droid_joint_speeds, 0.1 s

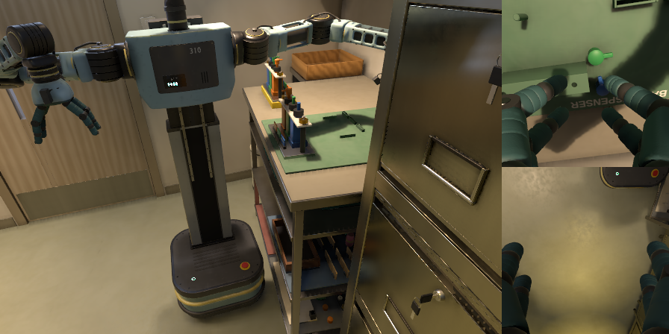R joints 91 94 -67 136 -72 107 134, 302 -328 1093, 0 0 -100, 0 100 0, 112, tips 19 -66 131, 19 66 131, -19 66 131, -19 -66 131. L joints 73 111 -82 79 -87 83 135, 241 700 976, -3 7 -100, -97 25 5, 33, tips 18 25 131, 19 -24 131, -19 -25 131, -19 25 131. Torso joints 717. Base. Camera 1126 -44 1402, -83 19 -52, 26 96 -6

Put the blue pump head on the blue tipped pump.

[0.00, 0.00, 0.00, 0.00, 0.00, 0.00, 0.00, 0.00, 0.000, 0.000, 0.000, 0.000, 0.000, 0.000, 0.000, 0.000, 0.000, 0.000, 0.000, 0.000, -0.12, -0.30, -0.36, -0.77, 0.29, -0.40, 0.64, 0.70, 0.000, 0.000, 0.000, 0.000, 0.000, 0.000, 0.000, 0.000, 0.000, 0.000, 0.000, 0.000, 0.000, 0.000, 0.000, 0.00]
